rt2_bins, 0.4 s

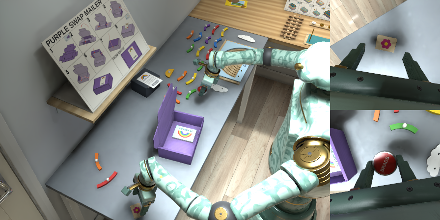R 509 -265 123, 26 0 -97, 1 -100 0, 48. L 598 367 82, 21 17 -96, 64 -77 0, 81. Base. Camera 307 901 1272, 22 -63 -74, -95 -31 -1

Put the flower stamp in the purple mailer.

0 128 128 128 128 128 128 166 135 131 83 128 128 128 67 128 128 128
